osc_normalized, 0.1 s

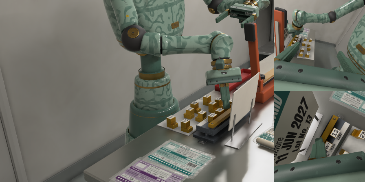R 512 -286 89, 28 -32 -91, -81 -59 -4, 0. L 370 62 287, -20 -95 -25, -98 19 7, 110. Base. Camera 973 -1316 617, -59 72 -38, 79 60 -8

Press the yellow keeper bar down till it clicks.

[0.001, 0.020, 0.004, -0.016, -0.045, 0.204, 1.00, 0.000, 0.000, 0.000, 0.000, 0.000, 0.000, -1.00, 0.000, 0.000, 0.000]
